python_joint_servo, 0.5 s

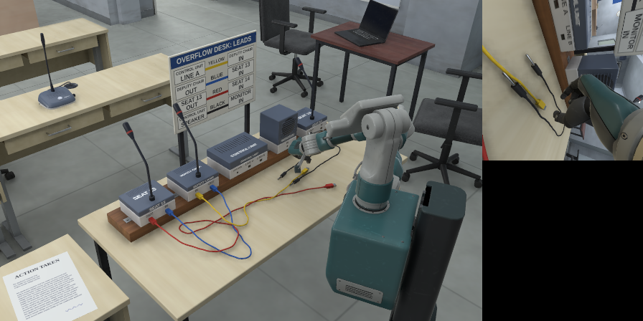R joints 18 95 -51 88 29 -40 44, 404 -700 72, -18 -60 -78, 96 -28 0, 17, tips 15 24 124, 15 70 125, 6 43 74, -10 41 66, -22 39 59. Torso joints 650. Base. Camera -28 891 1128, 34 -77 -55, -91 -41 0
arm.servo_j([0.316, 1.654, -0.890, 1.530, 0.514, -0.702, 0.761])
arm.gripper.move(0.017)
arm.move_thumb(0.015, 0.024, 0.124)
arm.move_index(0.015, 0.070, 0.125)
arm.move_middle(0.006, 0.043, 0.074)
arm.move_ring(-0.010, 0.041, 0.066)
arm.move_little(-0.022, 0.039, 0.059)
torso.move(0.650)
base.move(0.000, 0.000, 0.000)

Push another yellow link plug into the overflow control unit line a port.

arm.servo_j([0.304, 1.645, -0.908, 1.502, 0.486, -0.670, 0.787])
arm.move_thumb(0.016, 0.024, 0.124)
arm.move_middle(0.006, 0.044, 0.075)
arm.move_little(-0.021, 0.039, 0.059)
